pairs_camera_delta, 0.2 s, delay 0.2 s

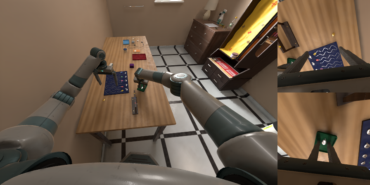R 37 -59 962, 11 35 93, -95 -24 20, 29. L -252 -73 775, 0 63 78, -100 -6 5, 128. Camera 730, 0 -63 -78

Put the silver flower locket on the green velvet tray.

R: position x=-2 y=-20 z=-33 rotation rx=+0.2 ry=-0.2 rz=+0.2 grip=+3 | L: position x=+0 y=+0 z=+0 rotation rx=+0.1 ry=+0.0 rz=+0.0
